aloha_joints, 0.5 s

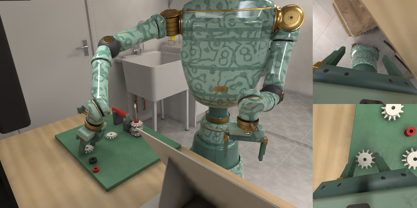R joints 77 50 -111 66 93 -82 -24, 466 -510 33, -10 -42 -90, -97 23 0, 55. L joints 19 -4 -26 94 56 -140 80, 403 81 30, 0 0 -100, 0 -100 0, 110. Torso joints 389. Camera 1134 -52 538, -89 -22 -40, -23 97 -4
[0.327, -0.072, -0.448, 1.645, 0.979, -2.435, 1.400, 1.00, 1.339, 0.878, -1.936, 1.159, 1.625, -1.426, -0.423, 0.50, 0.389]

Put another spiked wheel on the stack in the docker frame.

[0.327, -0.071, -0.449, 1.644, 0.978, -2.431, 1.399, 1.00, 1.469, 0.964, -1.989, 1.368, 1.675, -1.549, -0.286, 0.47, 0.389]
